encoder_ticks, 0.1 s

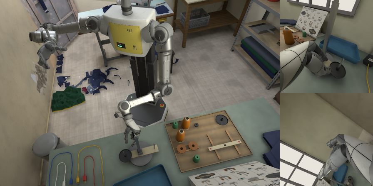R joints 26 79 -3 126 -104 22 -66, 532 -184 607, 23 97 8, 97 -22 -5, 104, tips 9 -10 133, 25 112 135, 7 113 135, -11 113 131. L joints 18 13 -38 92 -35 -89 141, 656 205 95, 72 -6 -69, -9 -100 -1, 13, tips 15 -30 134, 16 -72 136, 7 -47 79, -11 -43 71. Torso joints 824. Base. Camera 965 495 1104, -54 -29 -79, -37 92 -9
2346,2950,2016,3480,864,2301,1297,104,9,-10,133,25,112,135,7,113,135,-11,113,131,2252,2199,1611,3096,1650,1030,3654,13,15,-30,134,16,-72,136,7,-47,79,-11,-43,71,824,0,0,2048

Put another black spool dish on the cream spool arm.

2348,2949,2015,3480,862,2303,1298,104,9,-10,133,25,112,135,7,113,135,-11,113,131,2190,2219,1618,3193,1624,980,3642,13,15,-30,134,16,-71,135,7,-47,80,-11,-43,71,824,0,0,2048
